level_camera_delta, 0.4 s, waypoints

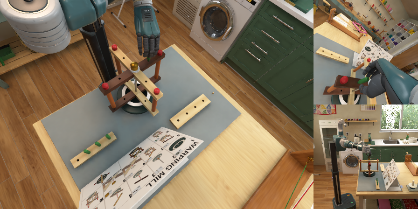R 12 435 424, -2 99 -13, 32 -12 -94, 28, tips 15 25 125, 21 68 125, 4 68 125, -13 69 122, -28 71 109. Base. Camera 726, 8 91 41, 100 -9 0

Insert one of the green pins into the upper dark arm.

R498499498504500498501t500500500i501500500m500499501l500500500 B500500500
